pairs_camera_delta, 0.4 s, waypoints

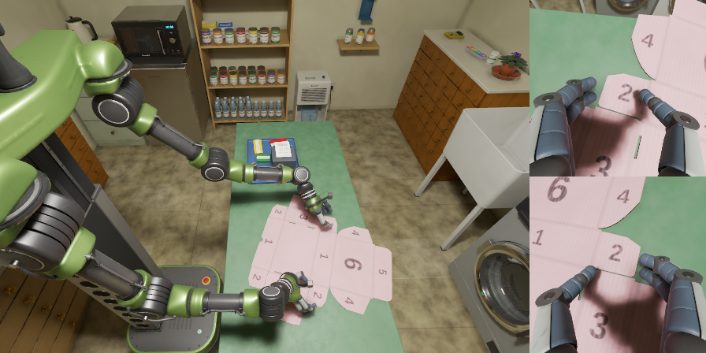R 157 418 968, 62 48 62, 2 78 -63, 60, tips 0 -39 145, 12 38 147, -12 38 147. L 277 178 1182, 62 59 52, -7 70 -71, 59, tips 0 39 145, 12 -38 147, -12 -38 147. Base. Camera 1870, -1 -67 -74

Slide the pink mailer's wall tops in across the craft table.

R: position x=+1 y=+4 z=+5 rotation rx=+0.0 ry=-0.2 rz=-0.1 grip=+1 thumb thumb_x=+0 thumb_y=+0 thumb_z=+0 index index_x=+0 index_y=+0 index_z=+0 middle middle_x=+0 middle_y=+0 middle_z=+0 | L: position x=+1 y=+5 z=+5 rotation rx=+0.0 ry=-0.3 rz=-0.3 grip=+1 thumb thumb_x=+0 thumb_y=+0 thumb_z=+0 index index_x=+0 index_y=+0 index_z=+1 middle middle_x=+0 middle_y=+0 middle_z=+1
